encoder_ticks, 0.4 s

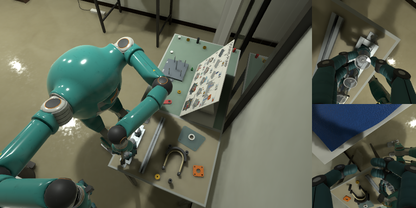R joints 130 100 -71 99 110 -111 -131, 459 -395 223, 0 0 -100, -96 28 0, 24, tips 0 -21 130, 12 20 131, -12 20 131. L joints 128 14 -71 81 -87 95 -44, 405 -173 64, 1 -1 -100, -76 -65 0, 23, tips 0 20 145, 12 -20 146, -12 -20 146. Torso joints 321. Base. Camera 675 -294 965, -30 41 -86, 81 58 0
3531,3187,1237,3175,3304,791,553,24,0,-21,130,12,20,131,-12,20,131,3504,2202,1245,2974,1059,3126,1549,23,0,20,145,12,-20,146,-12,-20,146,321,0,0,2048

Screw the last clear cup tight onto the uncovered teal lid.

3531,3187,1237,3175,3304,791,552,24,0,-20,130,12,19,131,-12,20,131,3495,2204,1254,2980,1051,3130,956,8,0,6,140,12,-10,143,-12,-8,142,320,0,0,2048
